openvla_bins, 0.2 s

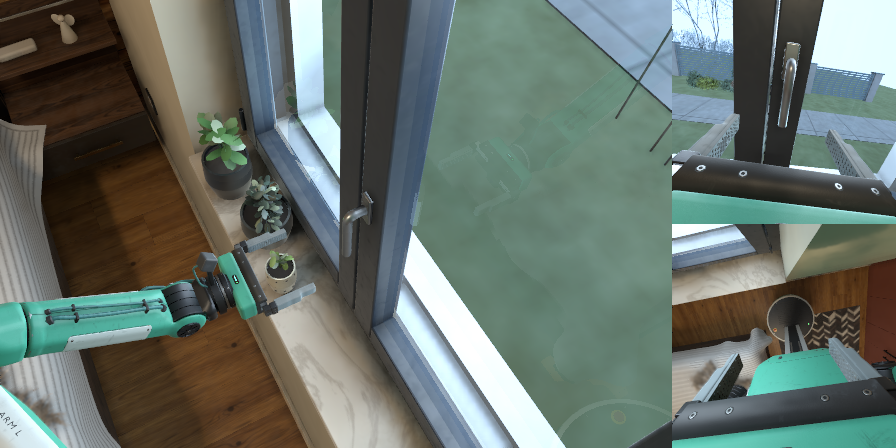R 117 382 500, 0 56 83, 46 74 -49, 110. L -75 67 1091, 89 -37 26, 45 76 -46, 110. Camera 2294, 0 -55 -83

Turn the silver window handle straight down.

done
